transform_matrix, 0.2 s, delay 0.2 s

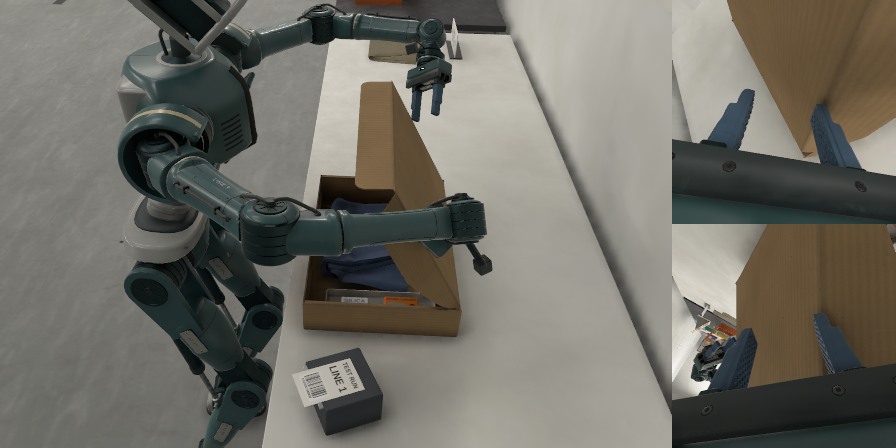R 546 -224 1075, -8 75 -66, -63 -55 -55, 56. L 539 218 1083, -6 -76 -65, -64 53 -56, 56. Base. Camera 409 -1174 1811, -5 79 -61, 100 7 1
right matrix: 0.770 -0.633 -0.076 0.546 -0.375 -0.547 0.748 -0.224 -0.516 -0.548 -0.659 1.075; gripper: 0.056
left matrix: -0.768 -0.638 -0.056 0.539 -0.384 0.528 -0.757 0.218 0.513 -0.560 -0.651 1.083; gripper: 0.056
base: 0.000 0.000 0.000

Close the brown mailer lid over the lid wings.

right matrix: 0.788 -0.610 -0.089 0.531 -0.361 -0.573 0.736 -0.221 -0.500 -0.548 -0.671 1.066
left matrix: -0.788 -0.612 -0.068 0.524 -0.366 0.554 -0.748 0.214 0.496 -0.564 -0.660 1.073
